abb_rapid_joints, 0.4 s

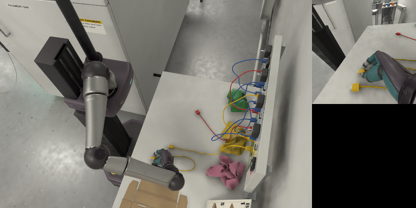R joints 68 101 57 71 -49 95 -79, 319 -174 22, -71 1 -71, 1 100 0, 0, tips 6 38 124, 17 56 126, 7 45 63, -10 43 56, -22 42 51. Torso joints 807. Base. Camera 635 -531 1276, -27 45 -85, 94 30 -14
MoveAbsJ [68.4,100.9,57.2,71.2,-48.8,94.9,-79.2], vmax, fine, tool0;
g_MoveTo 0.0;
Set_thumb [6.3,37.6,123.7];
Set_index [17.4,56.4,125.6];
Set_middle [6.7,44.7,62.8];
Set_ring [-9.9,42.7,55.5];
Set_little [-21.9,42.1,50.6];
Set_torso [806.6];
Set_base [0.0,0.0,0.0];

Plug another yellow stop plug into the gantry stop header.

MoveAbsJ [68.4,100.9,57.3,71.2,-48.9,95.0,-79.2], vmax, fine, tool0;
Set_thumb [10.3,46.9,121.2];
Set_index [17.9,47.2,122.6];
Set_ring [-10.1,42.6,55.6];
Set_little [-21.5,42.1,50.6];
